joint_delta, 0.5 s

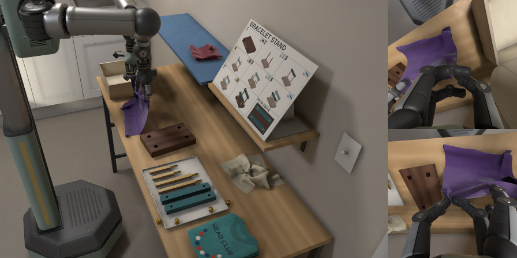R joints 93 24 -121 107 -61 -8 80, 456 -114 196, 3 -1 -100, -2 100 -2, 1, tips 0 -12 145, 23 77 145, 0 6 145, -23 77 145. L joints 90 20 -117 105 -63 -8 52, 453 78 197, 2 -1 -100, 51 86 0, 1, tips 0 9 144, 23 18 115, 0 -9 146, -23 19 115. Torso joints 933. Base. Camera 81 -1495 1113, 33 72 -61, 92 -39 3

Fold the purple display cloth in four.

R543522538588446541569499t500507497i500500500m500491496r500500500 L534530548592437529665499t500497499i500500500m500507497r500500500 B500500500
